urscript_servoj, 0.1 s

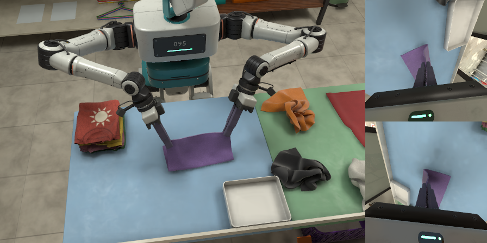R joints 120 44 -109 113 -83 55 -27, 503 -87 102, 38 36 -85, -91 -4 -42, 3. L joints 104 56 -90 119 -89 65 -27, 484 128 106, 40 -39 -83, 91 4 42, 4. Torso joints 210. Base. Camera 1165 -114 1115, -60 7 -80, 13 99 -1
servoj([2.0876, 0.7628, -1.9002, 1.9715, -1.4538, 0.9654, -0.4740]) # right
rq_move(249) # right
servoj([1.8230, 0.9801, -1.5689, 2.0825, -1.5513, 1.1281, -0.4659]) # left
rq_move(247) # left
set_torso([0.210])
set_base([0.000, 0.000, 0.0000])

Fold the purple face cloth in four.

servoj([2.0825, 0.8069, -1.9372, 2.0935, -1.6134, 0.9027, -0.3739]) # right
rq_move(255) # right
servoj([1.7941, 1.0319, -1.5959, 2.2244, -1.7107, 1.0751, -0.3516]) # left
rq_move(243) # left
set_base([0.000, 0.000, -0.0003])
